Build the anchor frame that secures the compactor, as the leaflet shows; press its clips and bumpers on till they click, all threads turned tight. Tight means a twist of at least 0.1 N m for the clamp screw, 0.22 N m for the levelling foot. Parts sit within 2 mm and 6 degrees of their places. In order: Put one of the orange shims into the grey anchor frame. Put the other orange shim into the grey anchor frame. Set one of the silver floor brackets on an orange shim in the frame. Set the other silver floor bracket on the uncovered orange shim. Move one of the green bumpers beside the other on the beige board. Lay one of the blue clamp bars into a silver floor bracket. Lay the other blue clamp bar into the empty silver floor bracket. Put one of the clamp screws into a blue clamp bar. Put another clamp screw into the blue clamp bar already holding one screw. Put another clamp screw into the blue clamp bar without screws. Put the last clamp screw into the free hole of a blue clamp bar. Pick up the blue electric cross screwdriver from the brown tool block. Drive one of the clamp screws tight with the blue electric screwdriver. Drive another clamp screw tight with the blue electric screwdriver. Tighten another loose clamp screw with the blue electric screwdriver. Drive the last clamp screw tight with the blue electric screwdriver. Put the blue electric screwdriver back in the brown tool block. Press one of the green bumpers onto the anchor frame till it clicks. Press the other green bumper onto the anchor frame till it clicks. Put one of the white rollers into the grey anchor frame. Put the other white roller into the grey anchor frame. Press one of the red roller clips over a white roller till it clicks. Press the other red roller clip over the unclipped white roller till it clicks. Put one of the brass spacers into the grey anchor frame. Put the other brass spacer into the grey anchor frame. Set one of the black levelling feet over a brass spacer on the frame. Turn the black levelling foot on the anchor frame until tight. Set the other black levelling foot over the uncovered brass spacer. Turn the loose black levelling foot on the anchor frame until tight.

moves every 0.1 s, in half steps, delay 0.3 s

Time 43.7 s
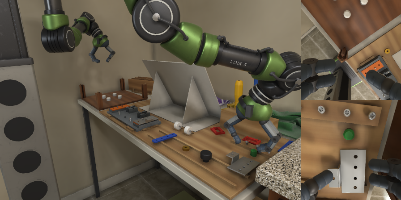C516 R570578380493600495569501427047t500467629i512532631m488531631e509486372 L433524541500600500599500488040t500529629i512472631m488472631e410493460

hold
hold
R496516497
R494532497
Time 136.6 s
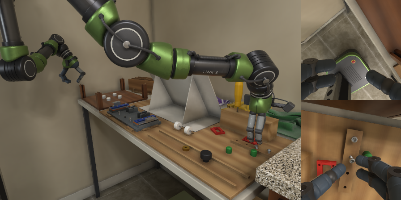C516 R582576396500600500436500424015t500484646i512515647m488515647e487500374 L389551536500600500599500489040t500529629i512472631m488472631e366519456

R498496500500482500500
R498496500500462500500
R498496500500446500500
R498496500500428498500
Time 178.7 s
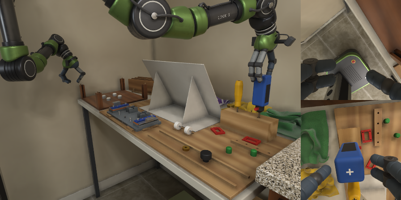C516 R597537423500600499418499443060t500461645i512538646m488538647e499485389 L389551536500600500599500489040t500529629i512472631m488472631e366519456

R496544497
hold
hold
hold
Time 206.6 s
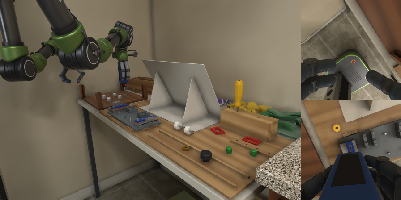C516 R465541511501600499537499407035t500474644i512526646m488526646e445506414 L389551537500600500599500489040t500529629i512472631m488472631e366519456

R585484372500522500500
R585486372500522500500
R585486372500522500500
R585488374498522500500
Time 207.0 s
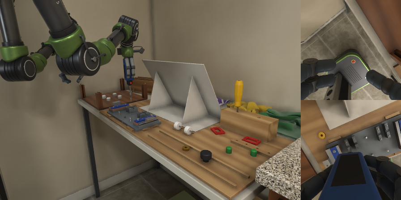C516 R477537494501600499528499404035t500474644i512526646m488526646e446511403 L389551536500600500599500489040t500529629i512472631m488472631e366519456

R582494375498520500500
R577502385498518500500
R554518415500514500500
R532530448
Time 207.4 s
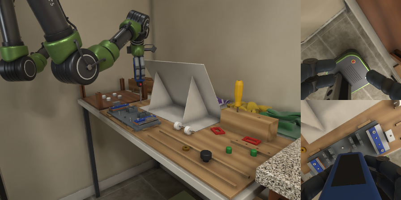C516 R490535475501600499516499401035t500474644i512526646m488526646e447515392 L389551536500600500599500489040t500529629i512472631m488472631e366519456

R512528478
hold
hold
R498500498
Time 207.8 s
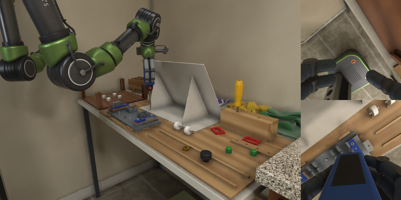C516 R499539462500600499509499400035t500474644i512526646m488526646e446516386 L389551536500600500599500489040t500529629i512472631m488472631e366519456

hold
hold
hold
hold
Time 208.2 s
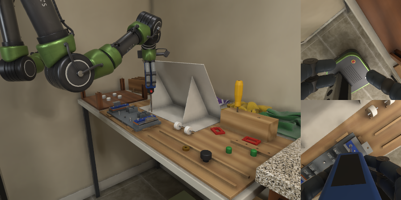C516 R499540462501600499509499400035t500474644i512526646m488526646e446516386 L389551536500600500599500489040t500529629i512472631m488472631e366519456

R498498498
R498500498
R498504498
R498506498
R498508498
R498510498
R498510498
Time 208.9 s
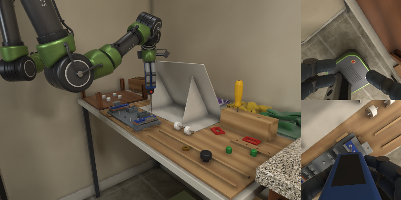C516 R499541462501600499509499400035t500474644i512526646m488526646e445517386 L389551536500600500599500489040t500529629i512472631m488472631e366519456

R498510498
hold
hold
hold
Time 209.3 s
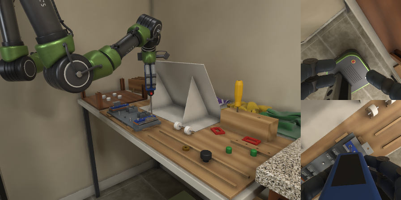C516 R499543462501600499509499400035t500474644i512526646m488526646e445517385 L389551536500600500599500489040t500529629i512472631m488472631e366519456

R500496498
hold
hold
R498498498
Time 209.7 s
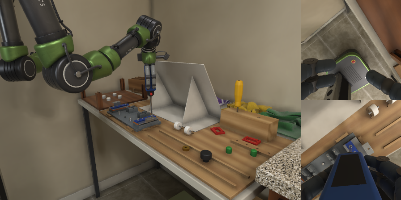C516 R499543462501600499509499400035t500474644i512526646m488526646e445517385 L389551536500600500599500489040t500529629i512472631m488472631e366519456

hold
hold
hold
R498502498
R500506498
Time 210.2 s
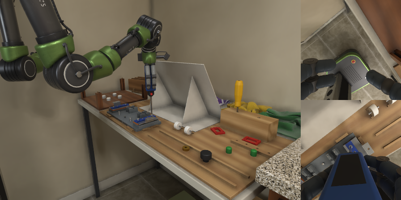C516 R499543462501600499509499400035t500474644i512526646m488526646e445517385 L389551536500600500599500489040t500529629i512472631m488472631e366519456

R500508498
R498510498
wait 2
R499508496
hold
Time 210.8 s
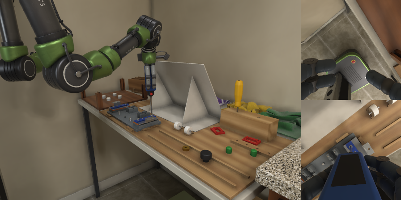C516 R499543462501600499509499400035t500474644i512526645m488526645e445517385 L389551536500600500599500489040t500529629i512472631m488472631e366519456

R499508496
hold
R499508496
hold
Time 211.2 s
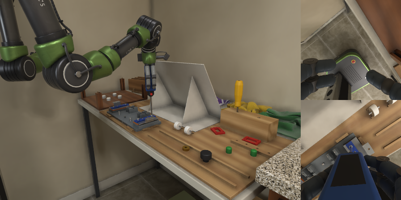C516 R499543462501600499509499400035t500474644i512526645m488526645e445517385 L389551536500600500599500489040t500529629i512472631m488472631e366519456

R499510496
hold
hold
R498508498
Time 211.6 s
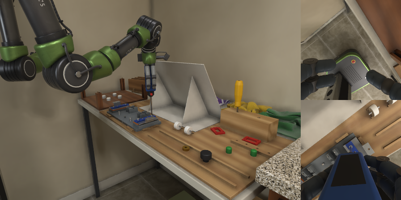C516 R499543462501600499509499400035t500474644i512526645m488526645e445517385 L389551536500600500599500489040t500529629i512472631m488472631e366519456

hold
hold
R499508496
hold
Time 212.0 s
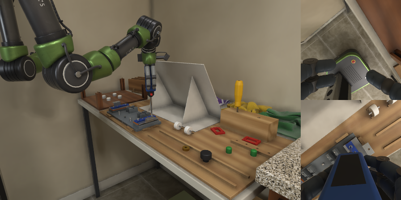C516 R499544462501600499509499400035t500474644i512526645m488526645e445517385 L389551536500600500599500489040t500529629i512472631m488472631e366519456

R499508496
hold
hold
R499510496
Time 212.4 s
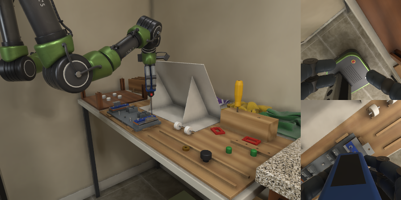C516 R499544462501600499509499400035t500474644i512526645m488526645e445517385 L389551536500600500599500489040t500529629i512472631m488472631e366519456

hold
hold
hold
R498508498
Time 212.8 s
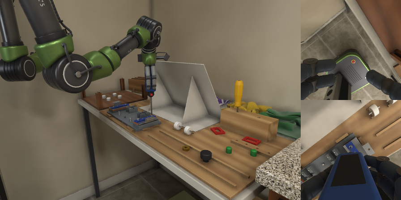C516 R499544462501600499509499400035t500474644i512526645m488526645e445517385 L389551536500600500599500489040t500529629i512472631m488472631e366519456

hold
R498508498
hold
R499510496
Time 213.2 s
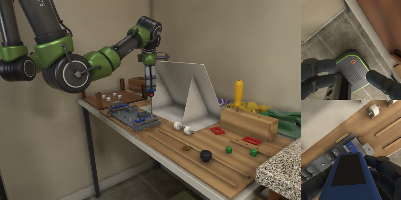C516 R499544462501600499509499400035t500474644i512526645m488526645e445517385 L389551536500600500599500489040t500529629i512472631m488472631e366519456

hold
R499508496
hold
hold
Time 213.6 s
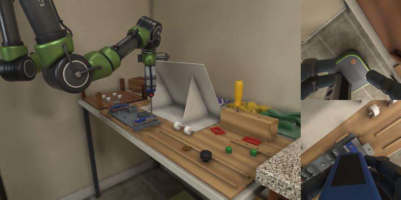C516 R499544462501600499509499400035t500474644i512526645m488526645e445517385 L389551536500600500599500489040t500529629i512472631m488472631e366519456

R498510498
hold
hold
hold
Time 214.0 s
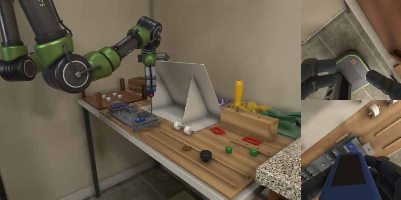C516 R499544462501600499509499400035t500474644i512526645m488526645e445517385 L389551536500600500599500489040t500529629i512472631m488472631e366519456

R499508496
hold
hold
hold
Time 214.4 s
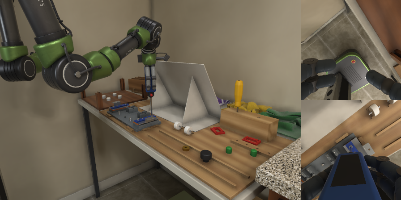C516 R499544462501600499509499400035t500474644i512526645m488526645e445517385 L389551536500600500599500489040t500529629i512472631m488472631e366519456

hold
R498508498
hold
hold
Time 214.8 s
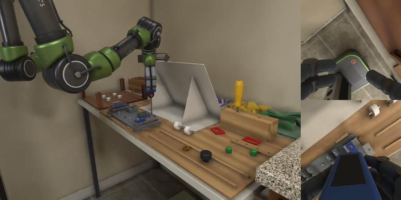C516 R499545462501600499509499400035t500474644i512526645m488526645e445517385 L389551536500600500599500489040t500529629i512472631m488472631e366519456

hold
R499510496
hold
R499508496
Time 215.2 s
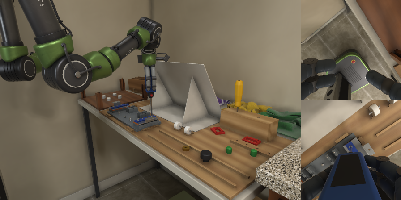C516 R499545462501600499509499400035t500474644i512525645m488526645e445517385 L389551536500600500599500489040t500529629i512472631m488472631e366519456

hold
hold
R499508496500500500500
R498504498500488500500
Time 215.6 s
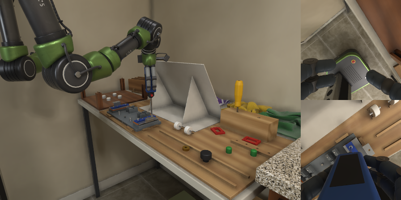C516 R499545462501600499511499401035t500474644i512525645m488526645e445517385 L389551536500600500599500489040t500529629i512472631m488472631e366519456

R498502498500482500500
R498502498500484500500
hold
R499498496
R499494496
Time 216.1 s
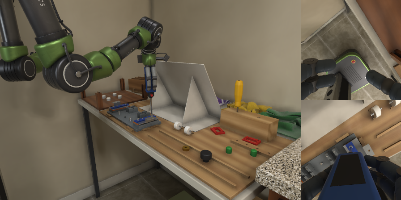C516 R499545462501600500518499402035t500474644i512525645m488526645e445517386 L389551536500600500599500489040t500529629i512472631m488472631e366519456

R501488496
R500486498
hold
hold
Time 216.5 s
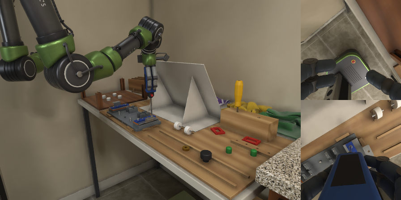C516 R499544462501600500519499402035t500474644i512525645m488526646e445517386 L389551536500600500599500489040t500529629i512472631m488472631e366519456

hold
R498496498
hold
R498496498
R495486495
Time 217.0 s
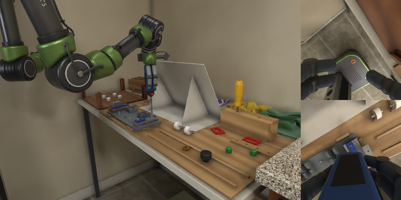C516 R499543462501600500519499402035t500474644i512525645m488526646e446516386 L389551536500600500599500489040t500529629i512472631m488472631e366519456

R489470492500502500500
R469460477500508500500
R444456459500512500500
R424470445500516500500
R416484442500516500500
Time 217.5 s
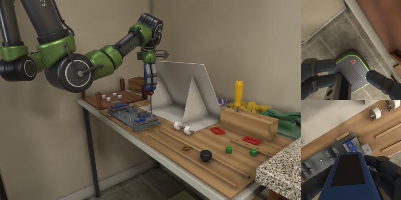C516 R498540461501600500518499402035t500474644i512525645m488526646e445517386 L389551536500600500599500489040t500529629i512472631m488472631e366519456

R433506453500512502500
R460520471500508502500
R484524487
hold
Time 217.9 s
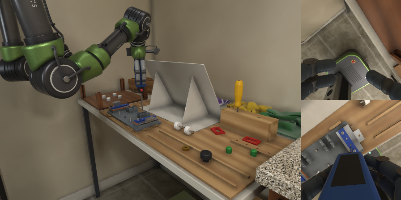C516 R486537453501600500510499401035t500474644i512525645m488526646e436519377 L389551536500600500599500489040t500529629i512472631m488472631e366519456

R498506498
hold
hold
hold
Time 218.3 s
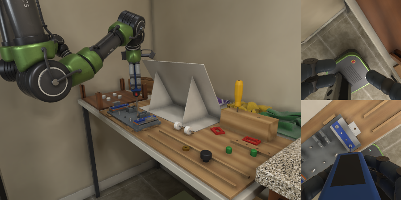C516 R485540452500600499508499400035t500474644i512525645m488526646e434519374 L389551536500600500599500489040t500529629i512472631m488472631e366519456

hold
hold
hold
R498498500
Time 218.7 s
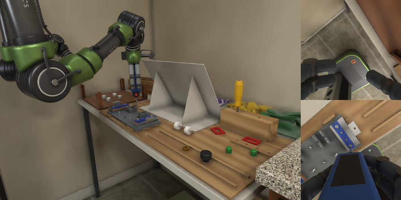C516 R484540451500600499508499400035t500474644i512525645m488526646e434519374 L389551536500600500599500489040t500529629i512472631m488472631e366519456

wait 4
R500498498
R500500498
R500504498502500500500
R498506498
R498508498
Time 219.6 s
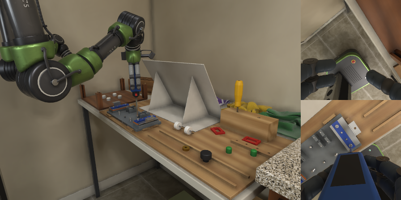C516 R484540452500600499508499400035t500474644i512525645m488526646e434519374 L389551536500600500599500489040t500529629i512472631m488472631e366519456

R498508498
R498510498
R498510498
hold
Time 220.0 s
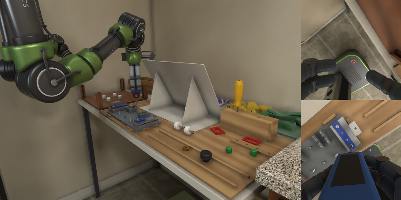C516 R484542452500600500508500400035t500474644i512525645m488526646e433519374 L389551536500600500599500489040t500529629i512472631m488472631e366519456

hold
R498502498
hold
R498498498
